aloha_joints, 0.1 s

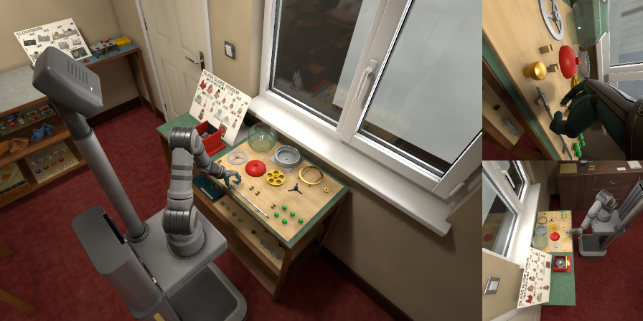R joints -43 38 -4 122 -86 41 108, 419 125 845, 1 -49 -87, 100 1 0, 9, tips 15 24 90, 15 54 92, 6 36 62. Torso joints 586. Base. Camera -118 -490 1920, 46 50 -74, 73 -68 0
[-0.759, 0.655, -0.079, 2.135, -1.499, 0.716, 1.886, 0.11, 0.015, 0.024, 0.090, 0.015, 0.054, 0.092, 0.006, 0.036, 0.062, 0.586, 0.000, 0.000, 0.000]

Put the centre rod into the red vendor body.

[-0.758, 0.685, -0.089, 2.135, -1.537, 0.704, 1.931, 0.11, 0.015, 0.023, 0.090, 0.015, 0.054, 0.092, 0.006, 0.036, 0.063, 0.586, 0.000, 0.000, 0.000]
